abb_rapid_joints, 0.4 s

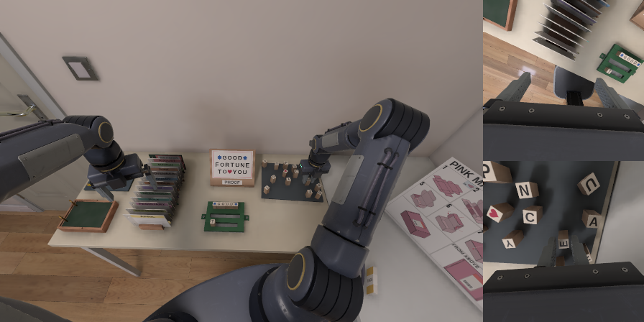R joints 37 41 0 90 -26 39 -3, 427 -474 44, 0 0 -100, -25 -97 0, 25. L joints -23 22 -11 98 -17 66 20, 445 165 276, 0 0 -100, 0 -100 0, 110. Torso joints 526. Base. Camera 46 -27 776, 61 -22 -76, -34 -94 0
T_ROB_R: MoveAbsJ [36.7,41.1,-0.1,90.5,-25.6,39.0,-3.3], vmax, fine, tool0;
T_ROB_R: g_MoveTo 24.9;
T_ROB_L: MoveAbsJ [-22.8,21.8,-11.1,98.4,-17.1,65.6,20.2], vmax, fine, tool0;
T_ROB_L: g_MoveTo 110.0;
Set_torso [526.2];
Set_base [0.0,0.0,0.0];

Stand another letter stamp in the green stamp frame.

T_ROB_R: MoveAbsJ [36.8,41.7,-0.2,90.3,-25.7,38.5,-3.3], vmax, fine, tool0;
